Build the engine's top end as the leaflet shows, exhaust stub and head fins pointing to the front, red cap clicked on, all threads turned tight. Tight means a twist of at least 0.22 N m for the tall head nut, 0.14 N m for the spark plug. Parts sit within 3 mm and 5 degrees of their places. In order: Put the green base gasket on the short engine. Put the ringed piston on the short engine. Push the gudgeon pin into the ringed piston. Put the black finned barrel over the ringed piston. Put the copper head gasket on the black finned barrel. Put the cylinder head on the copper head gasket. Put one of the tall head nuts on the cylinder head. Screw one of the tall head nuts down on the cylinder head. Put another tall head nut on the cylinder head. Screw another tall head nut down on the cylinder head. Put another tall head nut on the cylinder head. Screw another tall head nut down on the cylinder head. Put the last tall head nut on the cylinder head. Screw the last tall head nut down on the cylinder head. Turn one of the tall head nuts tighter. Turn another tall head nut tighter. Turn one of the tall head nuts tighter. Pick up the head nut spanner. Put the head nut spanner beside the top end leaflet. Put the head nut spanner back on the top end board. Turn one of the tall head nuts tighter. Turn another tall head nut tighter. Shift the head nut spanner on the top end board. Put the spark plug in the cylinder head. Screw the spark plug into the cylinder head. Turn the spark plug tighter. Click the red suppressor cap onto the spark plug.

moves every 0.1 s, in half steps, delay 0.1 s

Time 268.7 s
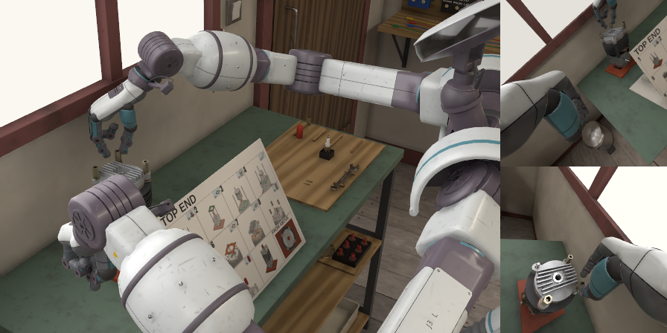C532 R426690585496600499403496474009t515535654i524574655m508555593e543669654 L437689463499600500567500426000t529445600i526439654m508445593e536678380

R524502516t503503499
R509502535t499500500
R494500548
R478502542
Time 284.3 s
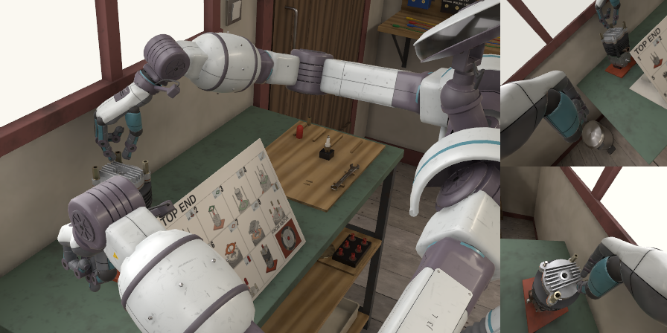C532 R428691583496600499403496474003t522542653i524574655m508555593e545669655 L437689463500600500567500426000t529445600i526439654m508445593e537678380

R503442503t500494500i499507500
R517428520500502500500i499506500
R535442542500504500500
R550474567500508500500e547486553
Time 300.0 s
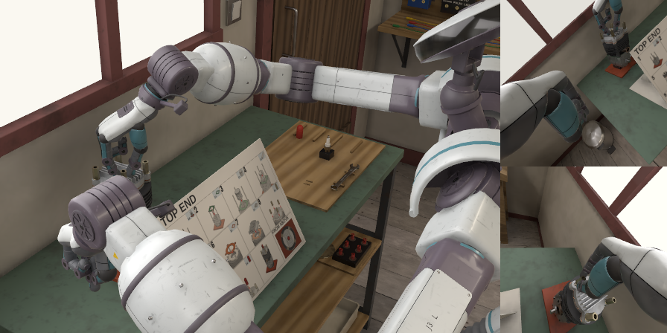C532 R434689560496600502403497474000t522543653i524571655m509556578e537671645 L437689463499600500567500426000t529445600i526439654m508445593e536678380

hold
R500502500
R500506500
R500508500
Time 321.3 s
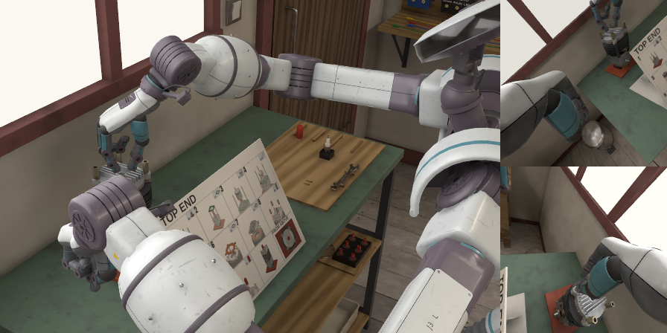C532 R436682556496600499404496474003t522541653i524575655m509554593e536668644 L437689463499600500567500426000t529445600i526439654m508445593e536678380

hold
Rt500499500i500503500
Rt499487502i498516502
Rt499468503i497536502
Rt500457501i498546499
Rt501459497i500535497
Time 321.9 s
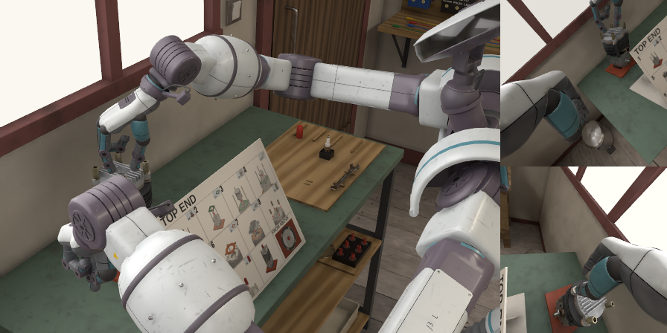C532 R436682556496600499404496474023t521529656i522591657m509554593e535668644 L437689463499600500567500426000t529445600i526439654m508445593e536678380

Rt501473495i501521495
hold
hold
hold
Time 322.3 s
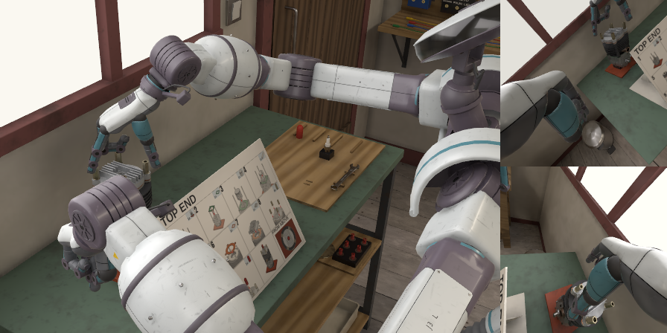C532 R436682556496600499404496474082t522488652i522627653m509554593e535668644 L437689463499600500567500426000t529445600i526439654m508445593e536678380

Ri500501500
hold
Rt500502501i500498501
R500500500500494500500t500509501i500489502
R499502501500486500500t500512501i500485502
R497506506500478500500t500511501i499485501
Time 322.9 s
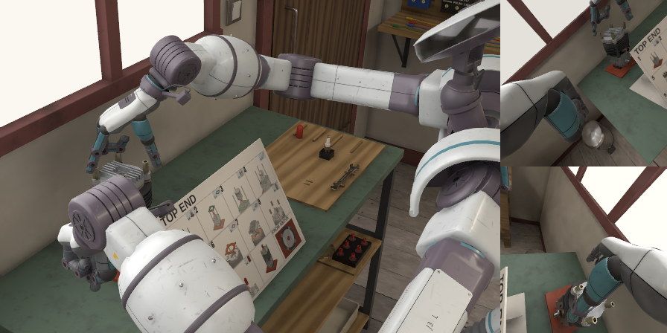C532 R436682556496600499404496472082t521488652i522626654m509554593e536668644 L437689463499600500567500426000t529445600i526439654m508445593e536678380

R496508507500470500500t500509501i499489500
R496508507500466500500i500490500
R497508506500464500500i500489495
R497508506499464499500t500501498i502489489
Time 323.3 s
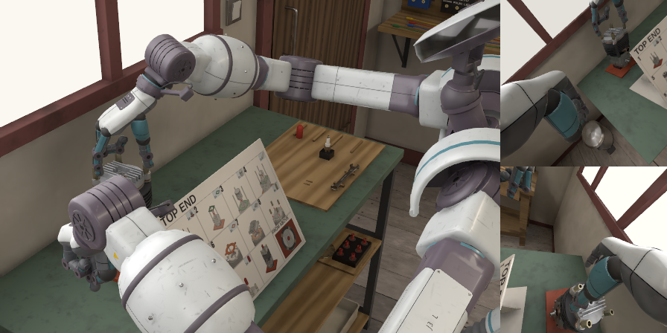C532 R435683557496600499411496454059t522502655i521609655m509554593e536670645 L437689463499600500567500426000t529445600i526439654m508445593e536678380

R496508504499464499500t500504499i502490484e499504499
R495510506499466499500t500508499i503491485
R496508507500466500500t500509499i502491491
R497508506500466500500t501510493i502491496
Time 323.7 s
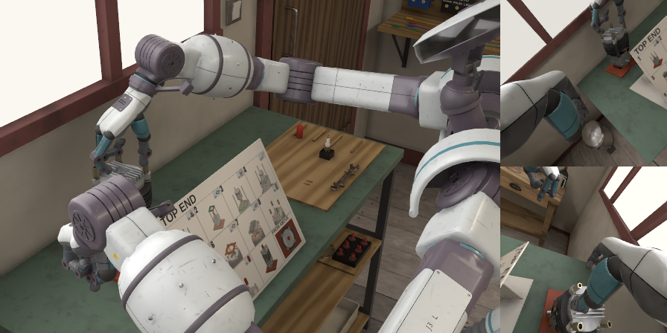C532 R435685558497600498426496432047t522506653i524594639m509554593e536672644 L437689463500600500567500426000t529445600i526439654m508445593e536678380

R497508506500466500500t501511485i501490499
R497508506499472499500t502512481i501495500
R497506503500478497500t501510486i500495500
R499502501501488499500t501510493i501496500
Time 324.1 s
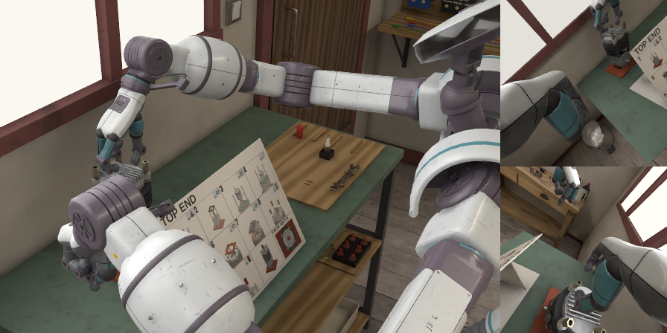C532 R434687559497600497444496417027t523521640i526583635m509554593e535674642 L437689463499600500567500426000t529445600i526439654m508445593e536678380

Rt500510498i500496500
R501500501500498500500
Rt500503500
Rt500502500
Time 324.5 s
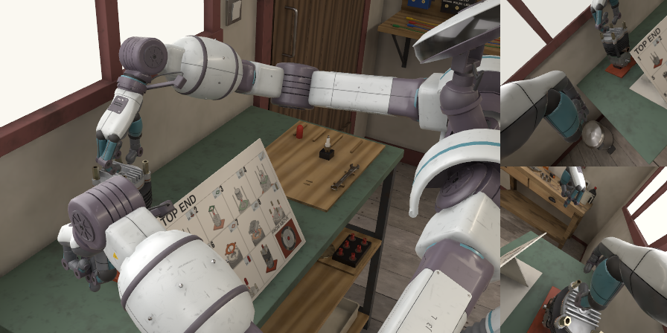C532 R434687560498600497450497414014t524532633i526579635m509554593e534673640 L437689463499600500567500426000t529445600i526439654m508445593e536678380

hold
Rt500504500
Rt500501499i500499499
Rt501500500i500501500
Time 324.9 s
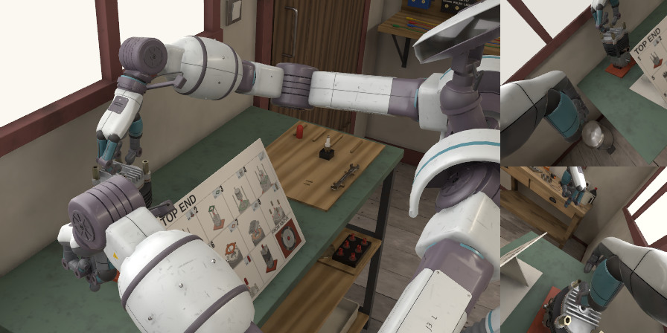C532 R434687560498600497450496414011t524535633i526579635m509554593e534674640 L437689463500600500567500426000t529445600i526439654m508445593e536678380

R500510500500506500500t500499500i500500501
R500526500500512500500t500502499i500498499m500500499
R500534500500512500500t501505498i501495498m500500496
R500530500t501507498i501493497
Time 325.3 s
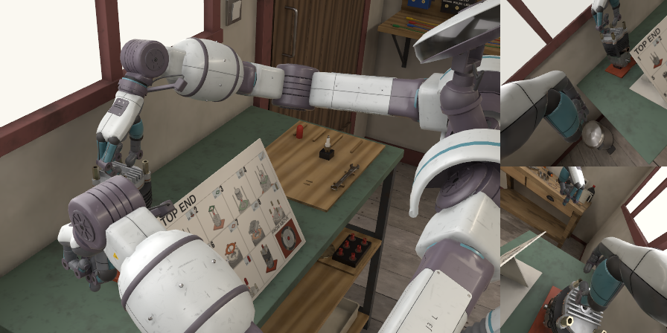C532 R434690560498600497446497416011t524535633i526578636m509554593e535675641 L437689463499600500567500426000t529445600i526439654m508445593e536678380

R500524500t500501501i500502501m500500501
R500522500i499504502
R500516500
R500508500
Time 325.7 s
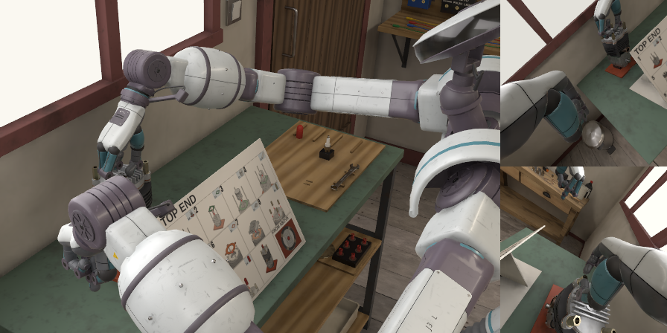C532 R434695560498600497444497417006t525539633i527577635m509554592e536678642 L437689463499600500567500426000t529445600i526439654m508445593e536678380

Rm500500501
hold
Rt500501500i500499500
Rt500505500i501496500
Ri501495500
Rt500504500i501495500
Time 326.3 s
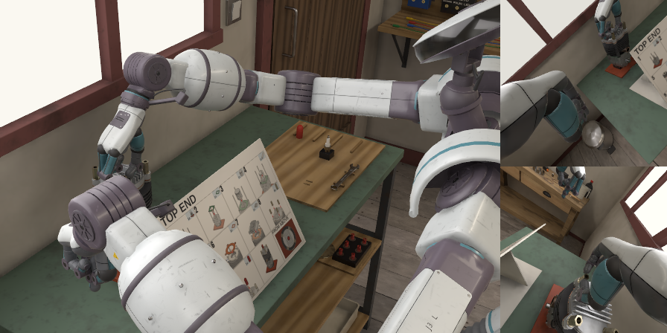C532 R434696560498600497444497417004t524540633i527576636m509554593e536679642 L437689463499600500567500426000t529445600i526439654m508445593e536678380

Rt500503500i500495500
Rt500501498i500497498m500500499
Rt501508496i501491495m500500497
Rt502514492i503485491m500499496
Rt502516492i503484491m500500496
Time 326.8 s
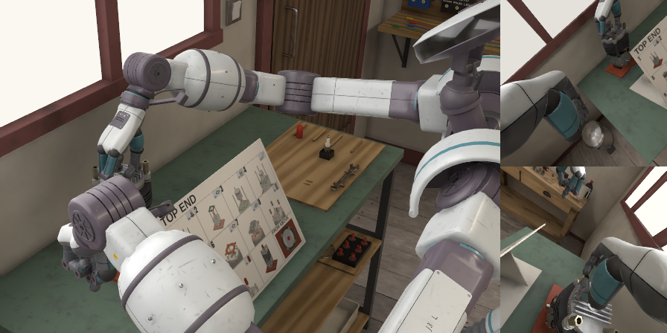C532 R434696560498600497444497417000t524543632i527572635m509554591e536679642 L437689463500600500567500426000t529445600i526439654m508445593e536678380

Rt502517492i503483491m500500496
Rm500500496
Rm500500496
Rm500500496
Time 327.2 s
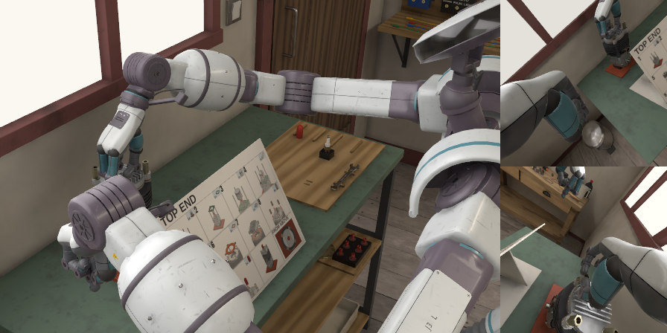C532 R434696560498600497444497417000t523544632i534570635m509554586e536679642 L437689463500600500567500426000t529445600i526439654m508445593e536678380

hold
R503500497500510500500t505517491m500500496e505492510
R503500500500526500500
R503500500500536500500
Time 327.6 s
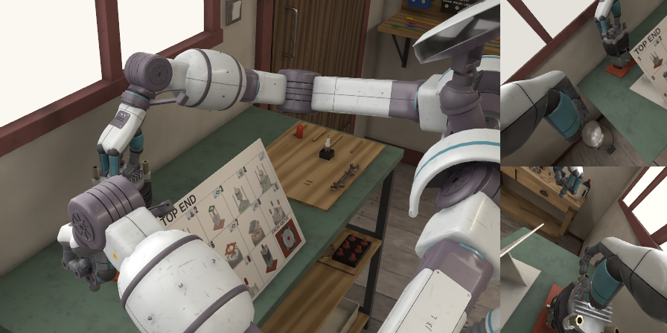C532 R434696560498600497440496420000t522545632i535569635m509554582e537678643 L437689463500600500567500426000t529445600i526439654m508445593e536678380

R503500500500538500500t507517491m500501498
R501500499500534500500
R501500499501528499500
R501500499503524500500
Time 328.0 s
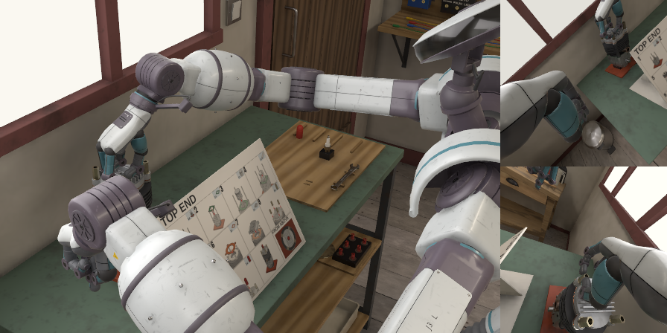C532 R434696560497600497422496438000t522545632i535569635m509555579e539678646 L437689463500600500567500426000t529445600i526439654m508445593e536678380

R501500499501522501500t508517491i495485490m500501499
R501500499500522500500
R500500500500522500500
R501500501503522500500
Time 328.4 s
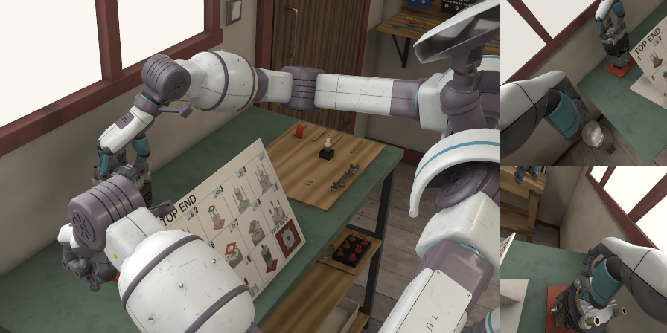C532 R434696560497600497413496451000t523544633i530571636m509556578e539678647 L437689463500600500567500426000t529445600i526439654m508445593e536678380

R501500501503522500500
R501500501501518499500e499488501
R501500501500514500500
R500500503501510499500t508517491i501483490
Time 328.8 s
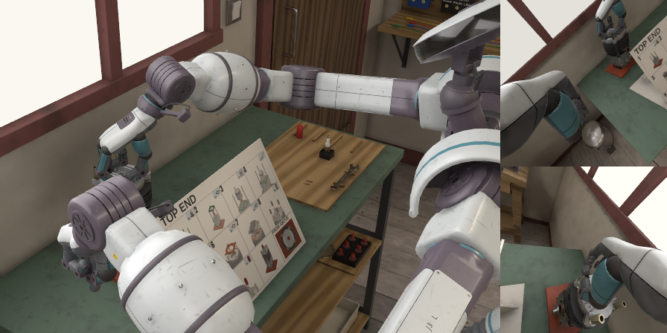C532 R434696560497600498407496463000t523544633i530571636m509556578e539677647 L437689463500600500567500426000t529445600i526439654m508445593e536678380

R500500503501508499500
R500500503501508499500
R501500501500508500500i503484490
R501500501500508500500
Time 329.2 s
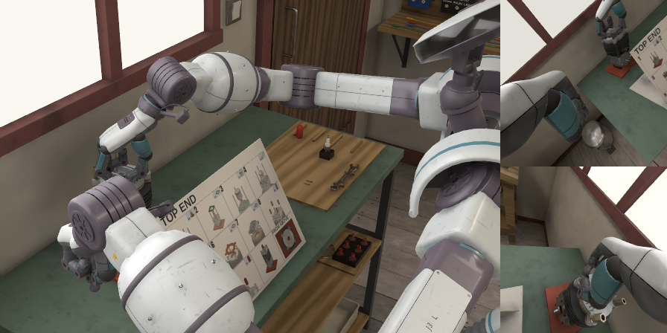C532 R434696560497600498405496468000t524544633i527572636m509556578e539676647 L437689463500600500567500426000t529445600i526439654m508445593e536678380

R500500500500500500500
hold
hold
hold
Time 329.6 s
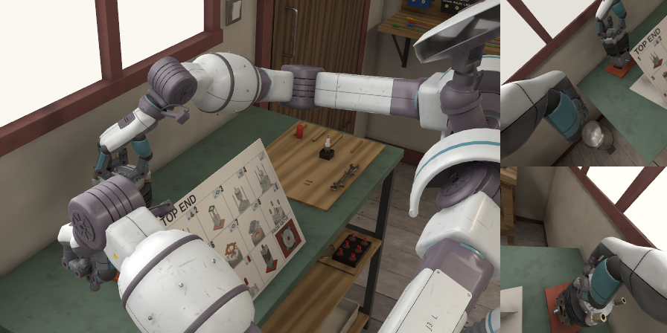C532 R434696560496600498405496469000t525544633i527572636m509556578e539676647 L437689463500600500567500426000t529445600i526439654m508445593e536678380

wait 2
R501500501501508499500
R501498501501516499500
R503498500503522500500
R503498500503522500500
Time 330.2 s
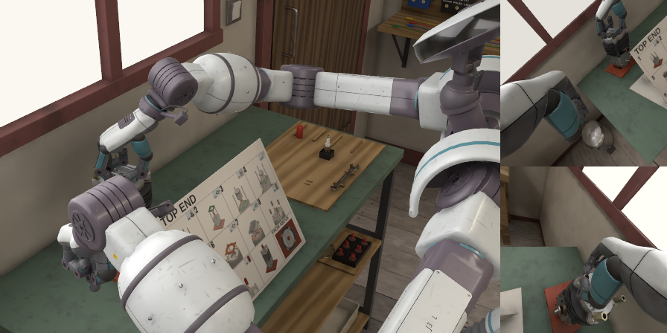C532 R434696560497600498403496475000t525544633i527572636m509556578e538676646 L437689463500600500567500426000t529445600i526439654m508445593e536678380

R501498501501518499500
R501498501501512499500
R501498501501510499500
R501500501500498500500
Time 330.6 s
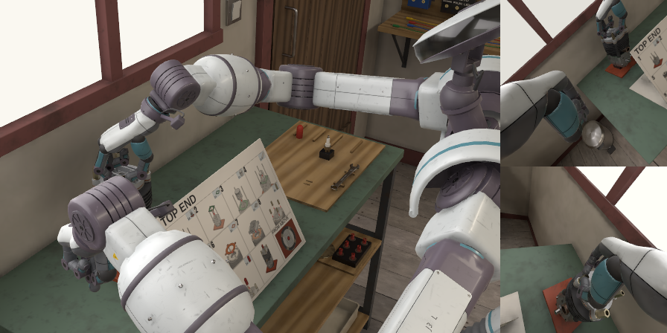C532 R434696560497600500401497486000t525544633i527572636m509556578e538675645 L437689463500600500567500426000t529445600i526439654m508445593e536678380

hold
hold
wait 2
R500500500500504500500
R501498501499512499500t505516492i503483489
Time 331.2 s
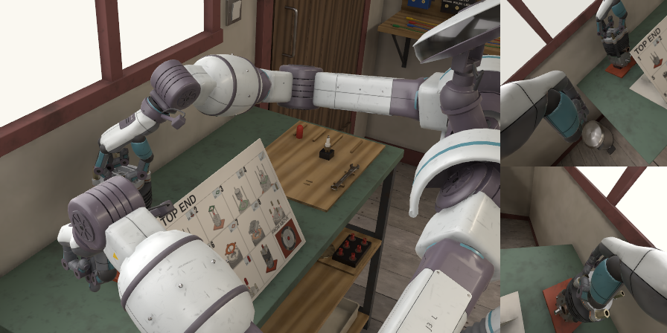C532 R434696560496600499401496484000t526544633i527572636m509556578e538676645 L437689463500600500567500426000t529445600i526439654m508445593e536678380

R501498501500520497500
R501498501501522499500
R501498499501522499500i501482488
R501500499501522499500
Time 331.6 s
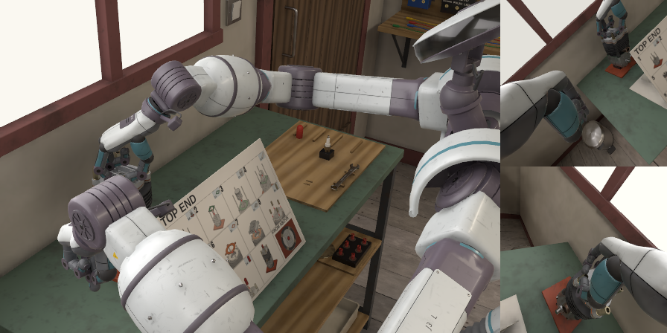C532 R434696561497600499400497493000t527544633i530572636m509556578e537676644 L437689463500600500567500426000t529445600i526439654m508445593e536678380

R501500499501524499500
R501498501500524500500
R501498501500520500500i503483489
R503498503501516499500e492492490
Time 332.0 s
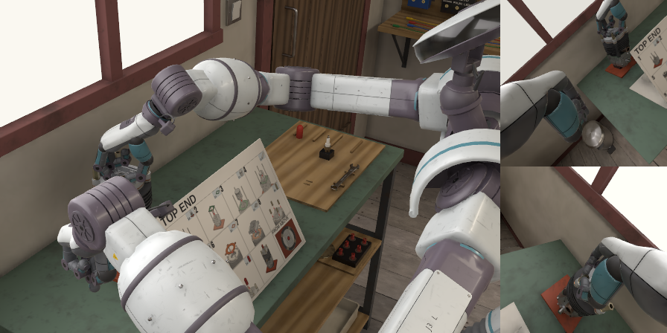C532 R434696560497600500401497511000t525544633i527572636m509556578e535675641 L437689463500600500567500426000t529445600i526439654m508445593e536678380

R501500501500498500500
Ri500481488
hold
hold
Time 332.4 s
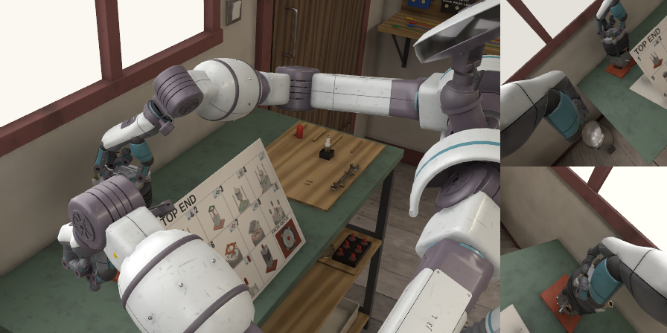C532 R435696560496600500401496513000t527544633i531572636m509556578e535675641 L437689463499600500567500426000t529445600i526439654m508445593e536678380

R500500500
Ri502482488
R500500503501510499500
R500500503501518499500
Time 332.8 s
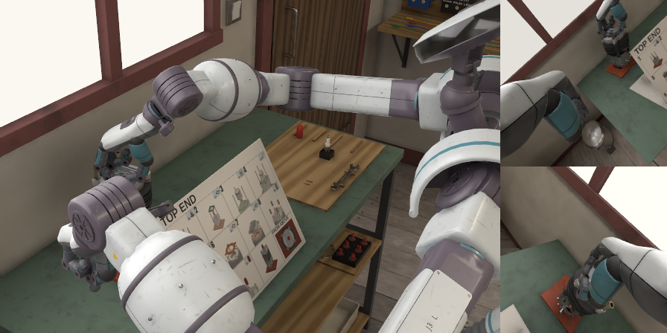C532 R435696560496600500401496512000t526544633i529572636m509556578e535675641 L437689463500600500567500426000t529445600i526439654m508445593e536678380

R500500503501522499500
R501500501501522499500
R500500503501522499500
R500500503500522500500
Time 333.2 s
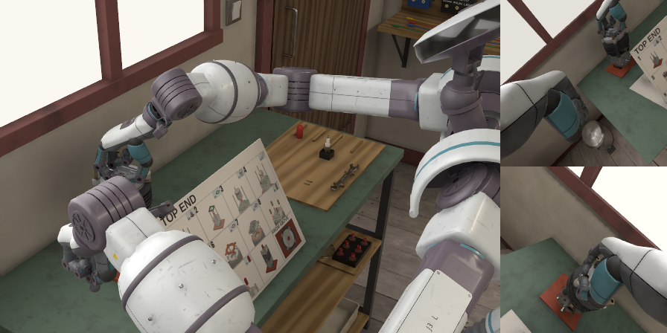C532 R435696560497600501403497526000t526544633i530572636m509556578e533675638 L437689462500600500567500426000t529445600i526439654m508445593e536678380

R500500503500524500500
R500500503501524499500
R500500503501522499500
R502500504500522500500
